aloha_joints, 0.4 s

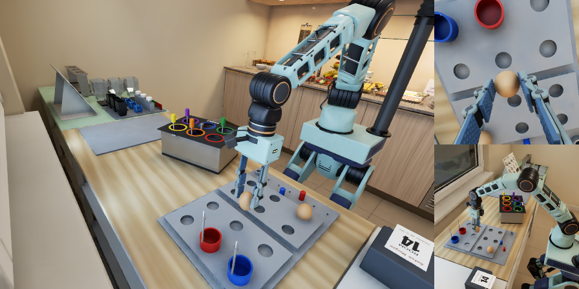R joints -21 42 -24 84 20 53 -10, 612 50 111, 7 0 -100, 3 -100 0, 42. Torso joints 294. Base. Camera 992 341 491, -59 -67 -45, -77 64 7
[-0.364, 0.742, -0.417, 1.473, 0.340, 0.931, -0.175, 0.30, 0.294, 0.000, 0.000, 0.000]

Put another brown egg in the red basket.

[-0.257, 1.001, -0.388, 0.980, 0.354, 1.138, -0.121, 0.29, 0.295, 0.000, 0.000, 0.000]
